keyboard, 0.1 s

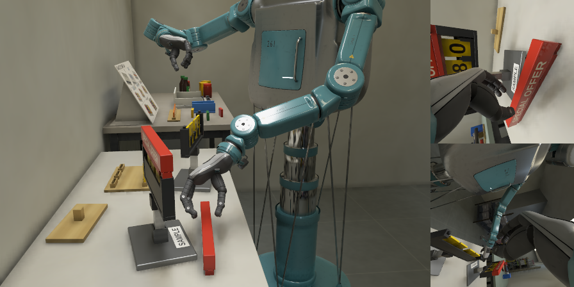R -119 84 1333, 4 77 -64, 85 -36 -38, 18, tips 15 31 124, 21 63 125, 4 64 126. L -26 380 811, 4 76 -65, 100 0 6, 39, tips 15 -20 124, 21 -74 125, 4 -74 125. Base. Camera 1216, 0 26 97, 100 1 0

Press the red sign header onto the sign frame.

L> x1
